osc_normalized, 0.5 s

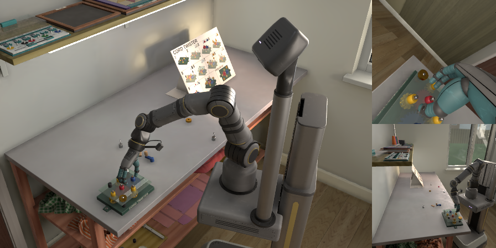R 438 173 103, 0 0 -100, 41 91 0, 42, tips 13 12 105, 20 67 105, 5 67 105. Base. Camera -91 1171 1110, 25 -79 -57, -95 -30 0

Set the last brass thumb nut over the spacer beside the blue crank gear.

[-0.062, -0.734, 0.003, -0.001, 0.001, -0.255, -0.05, 0.000, 0.000, 0.000, 0.000, 0.000, 0.000, 0.000, 0.000, 0.000, 0.000, 0.000, 0.000]
